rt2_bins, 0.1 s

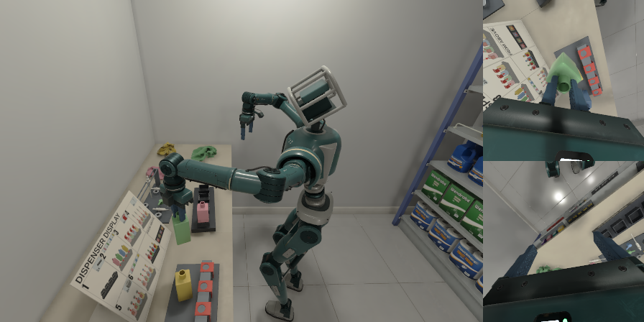R 401 -113 358, 0 0 -100, 0 100 0, 110. L 390 563 308, 0 0 -100, -98 22 0, 23. Base. Camera -24 1039 883, 32 -81 -50, -92 -38 4

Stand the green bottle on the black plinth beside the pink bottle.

0 128 128 128 128 128 128 0 133 111 130 128 129 106 220 128 128 128
